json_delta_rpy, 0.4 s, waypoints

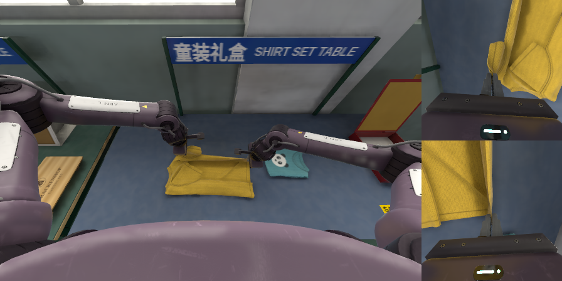R 471 -198 52, 32 0 -95, 95 0 32, 2. L 494 125 127, 33 0 -94, -94 0 -33, 2. Base. Head 0 54. Camera 129 -1 696, 58 0 -82, 0 -100 0

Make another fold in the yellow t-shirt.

{"right": {"position": {"x": -15.2, "y": -0.7, "z": -1.3}, "rotation": {"roll": 0.0, "pitch": -6.8, "yaw": 0.2}, "grip": 0.00}, "left": {"position": {"x": -44.9, "y": 1.1, "z": -2.7}, "rotation": {"roll": 0.1, "pitch": -6.5, "yaw": 0.0}, "grip": 0.00}, "base": {"forward": -0.1, "left": -0.1, "turn_left": 0.0}}
